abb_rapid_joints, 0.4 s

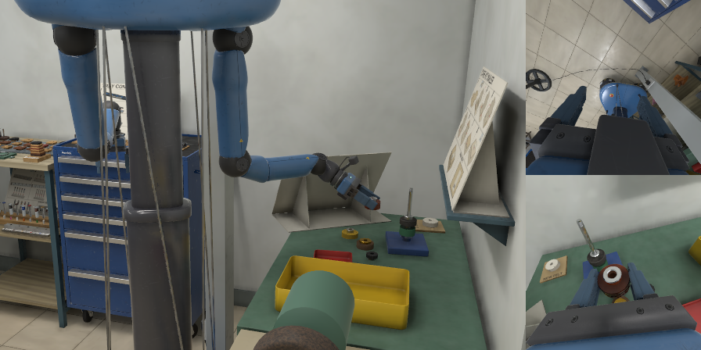R joints 66 -5 93 -55 -55 -110, 125 -685 985, -39 -78 -50, -89 45 0, 51. L joints -2 15 93 0 -108 2, 523 199 1006, 0 0 -100, 0 -100 0, 94. Torso joints 845. Base. Camera -1531 -89 1568, 95 -13 -28, -13 -99 2
T_ROB_R: MoveAbsJ [66.0,-4.6,92.6,-54.6,-55.3,-110.2], vmax, fine, tool0;
T_ROB_R: g_MoveTo 50.9;
T_ROB_L: MoveAbsJ [-2.1,14.9,92.7,0.0,-107.7,2.1], vmax, fine, tool0;
T_ROB_L: g_MoveTo 94.0;
Set_torso [845.0];
Set_base [0.0,0.0,0.0];

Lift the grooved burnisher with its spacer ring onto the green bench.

T_ROB_R: MoveAbsJ [58.3,-7.7,84.7,-63.2,-61.7,-90.7], vmax, fine, tool0;
T_ROB_R: g_MoveTo 43.0;
Set_base [-0.1,0.1,0.0];
